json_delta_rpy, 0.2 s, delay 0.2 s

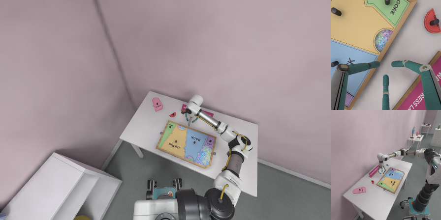R 608 -240 75, -1 0 -100, 92 -40 -1, 33, tips 0 -23 199, 19 11 199, -20 12 200. Base. Camera 83 -12 1062, 56 -2 -83, -4 -100 0

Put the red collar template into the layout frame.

{"arm": {"position": {"x": 35.1, "y": 36.5, "z": -9.3}, "rotation": {"roll": 0.0, "pitch": 0.1, "yaw": 6.7}}}
